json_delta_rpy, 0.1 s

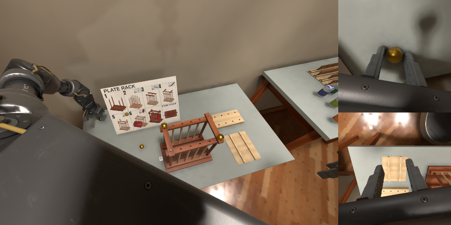R 401 -379 1133, 0 0 -100, -80 60 0, 40. L 351 652 797, 0 -1 -100, -16 99 -1, 36. Base. Head 25 56. Camera 115 30 1580, 50 24 -83, 42 -91 0

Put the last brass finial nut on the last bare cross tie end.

{"left": {"grip": 0.00}}
